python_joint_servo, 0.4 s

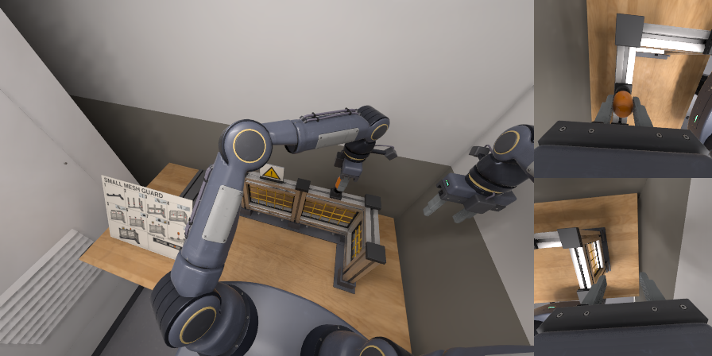R joints 9 11 3 89 -21 79 -2, 434 -335 401, 0 0 -100, 1 -100 0, 60. L joints -25 56 27 58 -36 86 -38, 510 -89 351, 0 0 -100, -100 0 0, 33. Torso joints 577. Base. Camera 48 22 838, 63 20 -75, 31 -95 0
right.servo_j([0.156, 0.196, 0.060, 1.549, -0.369, 1.372, -0.037])
right.gripper.move(0.060)
left.servo_j([-0.430, 0.974, 0.473, 1.017, -0.635, 1.501, -0.668])
left.gripper.move(0.033)
torso.move(0.577)
base.move(0.000, 0.000, 0.000)

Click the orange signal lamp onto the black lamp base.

left.servo_j([-0.412, 0.979, 0.467, 1.071, -0.642, 1.447, -0.663])
left.gripper.move(0.000)
